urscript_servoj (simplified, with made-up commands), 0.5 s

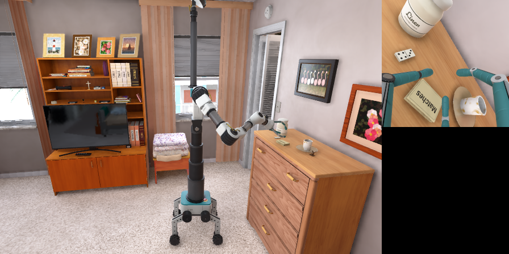R joints 36 46 -56 114 8 -54 121, 709 -153 91, 85 20 -49, 42 -82 38, 61, tips 0 -35 199, 28 16 200, -37 21 199. Torso joints 547. Base. Camera -68 -1799 669, 1 95 -31, 100 -1 0
servoj([0.6335, 0.7958, -0.9851, 1.9926, 0.1357, -0.9347, 2.1037])
rq_move(166)
set_thumb([0.000, -0.035, 0.199])
set_index([0.028, 0.016, 0.200])
set_middle([-0.037, 0.021, 0.199])
set_torso([0.547])
set_base([0.000, 0.000, 0.0000])

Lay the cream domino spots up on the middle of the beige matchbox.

servoj([0.8944, 0.5708, -1.0013, 1.8853, 0.5347, -1.4640, 2.1397])
rq_move(184)
set_thumb([0.000, -0.032, 0.199])
set_index([0.027, 0.015, 0.199])
set_middle([-0.027, 0.016, 0.199])
set_base([0.000, 0.000, 0.0001])
